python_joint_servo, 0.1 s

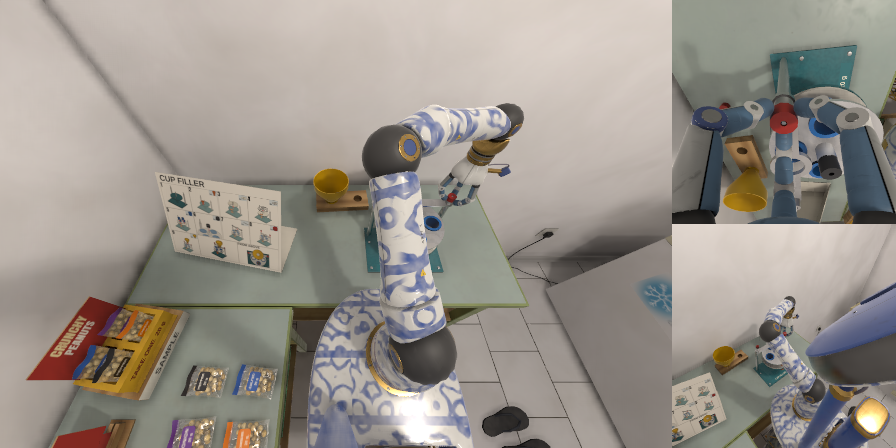R joints -21 50 -79 93 51 80 151, 485 -211 225, 0 2 -100, -82 57 1, 24, tips 0 -20 146, 17 10 146, -18 10 146. Torso joints 590. Base. Camera 12 152 758, 57 0 -82, 1 -100 0
arm.servo_j([-0.370, 0.881, -1.373, 1.627, 0.885, 1.397, 2.635])
arm.gripper.move(0.024)
arm.move_thumb(0.000, -0.020, 0.146)
arm.move_index(0.017, 0.010, 0.146)
arm.move_middle(-0.018, 0.010, 0.146)
torso.move(0.590)
base.move(0.000, 0.000, 0.000)

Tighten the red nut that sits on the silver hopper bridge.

arm.servo_j([-0.371, 0.881, -1.372, 1.629, 0.886, 1.394, 2.637])
arm.gripper.move(0.027)
arm.move_thumb(0.000, -0.023, 0.146)
arm.move_index(0.019, 0.011, 0.146)
arm.move_middle(-0.020, 0.011, 0.146)
